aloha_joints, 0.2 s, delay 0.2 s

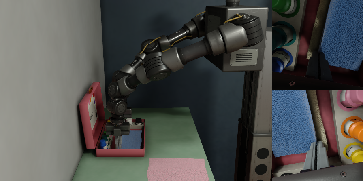R joints 70 -5 -123 37 -55 11 55, 586 -92 29, -1 1 -100, 100 -5 -1, 2. L joints 71 -4 -127 37 -52 15 49, 599 119 30, 0 0 -100, -100 5 0, 2. Torso joints 938. Camera 530 1444 723, -2 -96 -30, -100 2 -2
[1.238, -0.063, -2.220, 0.643, -0.911, 0.254, 0.858, 0.02, 1.219, -0.090, -2.142, 0.646, -0.957, 0.191, 0.951, 0.02, 0.938]

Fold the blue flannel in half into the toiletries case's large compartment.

[1.225, -0.092, -2.248, 0.567, -0.906, 0.300, 0.837, 0.01, 1.207, -0.121, -2.170, 0.564, -0.953, 0.237, 0.927, 0.00, 0.938]
